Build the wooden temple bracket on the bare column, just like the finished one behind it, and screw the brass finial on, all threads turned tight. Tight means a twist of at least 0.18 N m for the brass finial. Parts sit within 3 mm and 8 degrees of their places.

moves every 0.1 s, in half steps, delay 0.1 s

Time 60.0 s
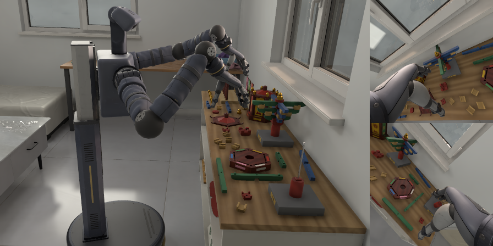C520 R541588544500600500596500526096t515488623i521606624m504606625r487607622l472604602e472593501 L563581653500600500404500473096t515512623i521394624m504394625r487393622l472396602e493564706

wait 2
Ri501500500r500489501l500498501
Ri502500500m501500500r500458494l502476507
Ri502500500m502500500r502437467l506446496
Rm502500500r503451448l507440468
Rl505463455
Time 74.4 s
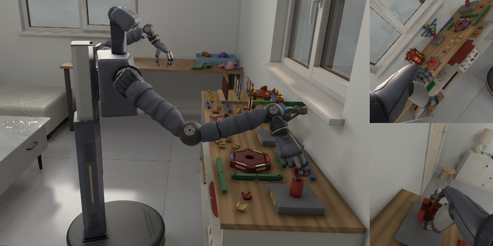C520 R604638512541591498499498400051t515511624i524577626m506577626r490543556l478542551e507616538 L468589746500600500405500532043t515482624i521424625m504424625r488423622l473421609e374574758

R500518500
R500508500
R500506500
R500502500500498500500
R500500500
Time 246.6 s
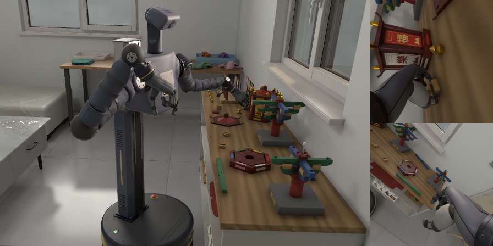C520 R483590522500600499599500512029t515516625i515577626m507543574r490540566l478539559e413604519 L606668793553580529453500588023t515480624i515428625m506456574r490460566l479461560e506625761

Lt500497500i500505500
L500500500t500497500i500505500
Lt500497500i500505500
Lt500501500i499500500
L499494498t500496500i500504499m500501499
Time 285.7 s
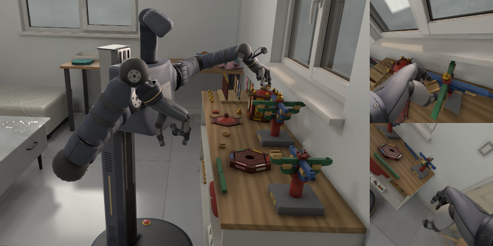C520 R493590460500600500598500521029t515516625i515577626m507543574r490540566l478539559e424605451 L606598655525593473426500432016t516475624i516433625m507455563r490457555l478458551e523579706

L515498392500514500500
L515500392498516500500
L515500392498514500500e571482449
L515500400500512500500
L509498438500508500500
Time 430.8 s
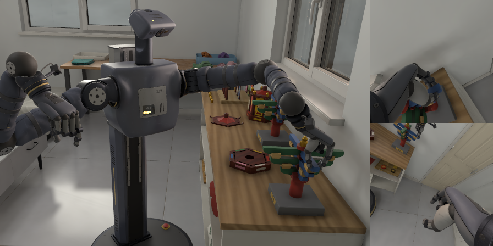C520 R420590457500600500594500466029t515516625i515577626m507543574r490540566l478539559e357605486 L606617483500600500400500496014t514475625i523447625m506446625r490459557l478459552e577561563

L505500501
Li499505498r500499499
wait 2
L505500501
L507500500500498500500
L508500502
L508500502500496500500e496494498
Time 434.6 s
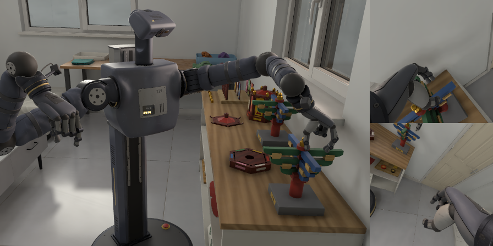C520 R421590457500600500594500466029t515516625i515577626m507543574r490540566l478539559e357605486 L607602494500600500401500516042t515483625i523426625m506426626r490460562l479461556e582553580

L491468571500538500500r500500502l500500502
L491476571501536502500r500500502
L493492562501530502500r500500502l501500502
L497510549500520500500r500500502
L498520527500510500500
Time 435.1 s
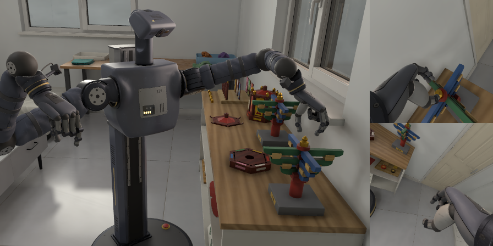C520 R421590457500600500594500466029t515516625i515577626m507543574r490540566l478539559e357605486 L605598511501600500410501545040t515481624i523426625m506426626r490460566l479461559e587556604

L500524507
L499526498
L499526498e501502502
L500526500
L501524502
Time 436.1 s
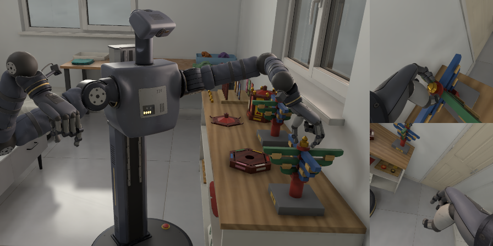C520 R421590457500600500594500466029t515516625i515577626m507543574r490540566l478539559e357605486 L605610512500600500411500546040t515481624i523426625m506426626r490460566l479461560e588560605

L500500500500502500500t500496500i500503501m500505500
L500500500500504500500t500495500
L500500500500504500500i500504500m500506500
L500500500500504500500t500496500i500506500m500506500
L500500500500504500500t500496500i500506500m500506500
L500500500500504500500t500501500i500505500m500501499
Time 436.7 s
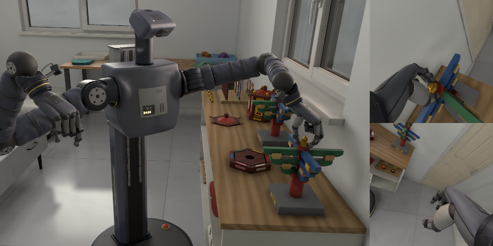C520 R421590457500600500594500466029t515516625i515577626m507543574r490540566l478539559e357605486 L605610512501600500413501549029t515476624i523432626m506432626r490460566l479461560e588560606

L500502500501504502500i500506500
L498502501501504502500i500506500
L499500503500506500500t500494499i500503499m500504499
L499500503500512500500t501490498i499504498m500505499r500500498l500499498
L500500500500524500500t501489498i499505498m500505499r500500497l500500497
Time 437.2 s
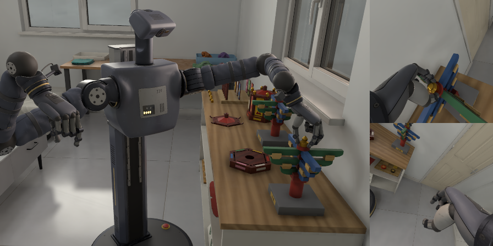C520 R421590457500600500594500466029t515516625i515577626m507543574r490540566l478539559e357605486 L605610512500600500415500553025t515475624i524435626m506435625r490460566l479461560e588561607

L500500500500534500500t500489498i499507498m500504499r500500497
L500500500500538500500t500489498i499508498m500504499r500500497l501500497
L500500500500536500500t498488497i499509497m500505498r500500497e499506522
L500500500498524501500t497487496i499510497r500500497l501499498
Lt496486496m500505498r500500497l500499498
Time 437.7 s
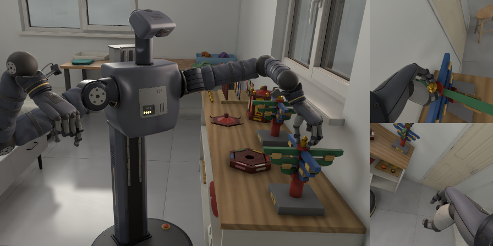C520 R421590457500600500594500466029t515516625i515577626m507543574r490540566l478539559e357605486 L605610512500600500435500576023t518474624i524435626m506437624r490460561l479461555e588563612

Lt496485496i499511497r500499498
Lt496484496m500506498r500499498l500499498
L500500500500504500500t496482495i498512496
L500500500500522500500t496481494m500507497r500499498
L500500500500544500500t495481494l500499499
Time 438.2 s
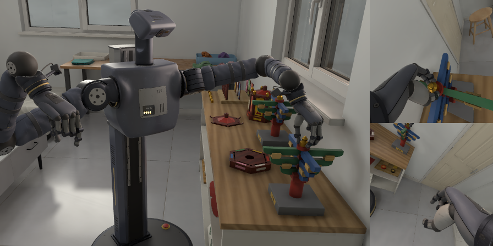C520 R420590457500600500594500466029t515516625i515577626m507543574r490540566l478539559e357605486 L605610512500600500441500581022t518473624i524435626m505437624r490459558l479459552e588564613

L500500500500560500500
L500500500500566500500i499513496r499499499
L500500500500570500500
L500500500499566498500t494482494r499499499l500500499e503506489
L500498500499542498500
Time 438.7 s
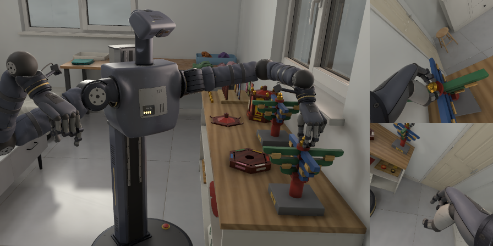C520 R421590457500600500594500466029t515516625i515577626m507543574r490540566l478539559e357605486 L605610512500600500496500600022t519473624i525435626m505438624r490458556l478458551e589567614

Lt492482494m501506498
L500498500500504500500
hold
Lt495486496i498510497m500505498
L500500500500496500500t497495499i499503499m500502499
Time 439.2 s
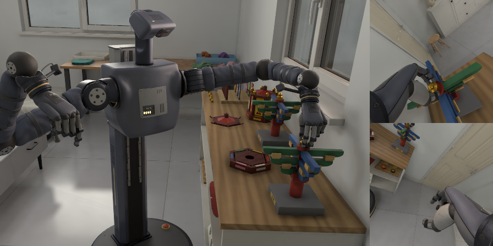C520 R421590457500600500594500466029t515516625i515577626m507543574r490540566l478539559e357605486 L605610512500600500502500600022t519473624i525434626m506437624r489457556l478458551e589567613

L500498500500490500500t500501500i500499500m500499500
L500498500500492500500t500502500i500497500m500498500
L498492501t500503500i500496500m500497500
L499470503500506500500t500504500i500495500m500496500
L497442507500512500500t498507500i500492500m500490500r500500503l500502504
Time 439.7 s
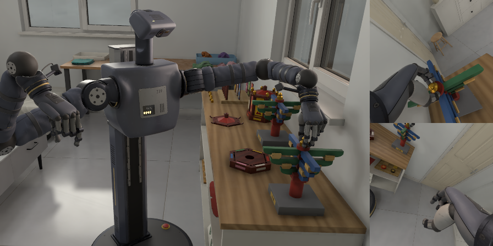C520 R421590457500600500594500466029t515516625i515577626m507543574r490540566l478539559e357605486 L605607512500600499499501600030t519477624i525430626m505433625r489457556l478458551e589567614

L495418515t497505500r500501504l500501503
L489406525t497503500i499497499m501494500r501502507l501502506
L482414548r500501504l501500503e492478529
L474432569502498499500t499500500r500499503l500500503e489490551
L470458589t499500500r500500502l500500502e485508572
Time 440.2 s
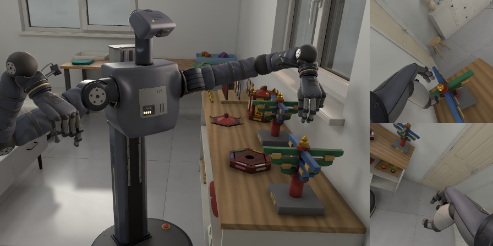C520 R420590457500600500594500466029t515516625i515577626m507543574r490540566l478539559e357605486 L601585523501600500502500600042t516482624i524425625m506425625r490459563l478460557e587562620

L467484600501498502500r500500502
L466502602501498502500
L466510602501498502500r500501501l501500501
L463514602501498502500r500501501
L463516602501498502500
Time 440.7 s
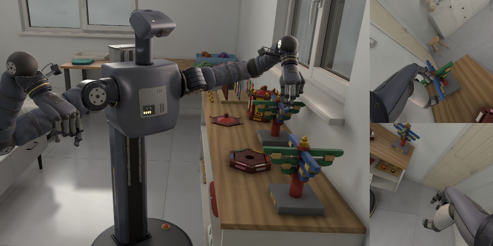C520 R421590457500600500594500466029t515516625i515577626m507543574r490540566l478539559e357605486 L591585550500600499499501600042t515482624i524425625m506425625r490460565l479461559e580574643

L466518598501498502500r500500501
L467520592503498501500
L474520577
L480516556e470546535
L488510531500500500500e483528515
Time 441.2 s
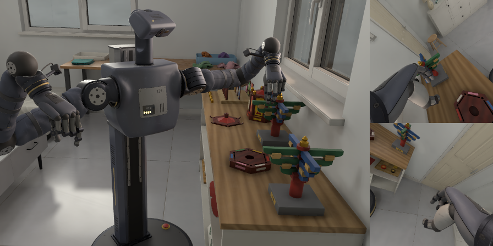C520 R420590457500600500594500466029t515516625i515577626m507543574r490540566l478539559e357605486 L583589573500600500498500600042t515482624i524425625m506425625r490460566l479460559e570588658

Le494510506
hold
L500500500501500502500
hold
L500500500
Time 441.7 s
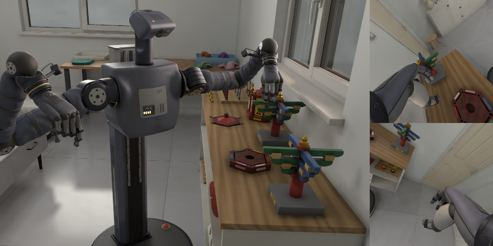C520 R421590457500600500594500466029t515516625i515577626m507543574r490540566l478539559e357605486 L583590574500600500498500600042t515482624i524425625m506425625r490460566l479460559e569590659

hold
hold
hold
hold
hold
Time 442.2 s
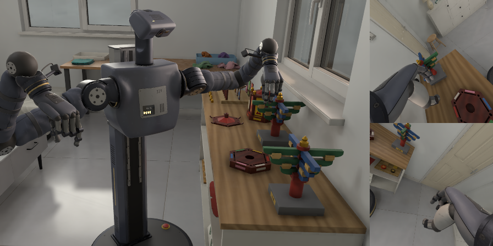C520 R421590457500600500594500466029t515516625i515577626m507543574r490540566l478539559e357605486 L583590574500600500498500600042t515482624i524425625m506425625r490460566l479460559e569590658

hold
hold
hold
hold
hold
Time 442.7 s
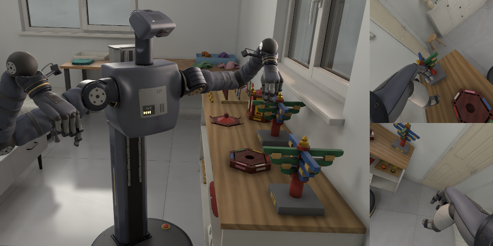C520 R421590457500600500594500466029t515516625i515577626m507543574r490540566l478539559e357605486 L583590574500600500498500600042t515482624i524425625m506425625r490460566l479460559e569590658

done
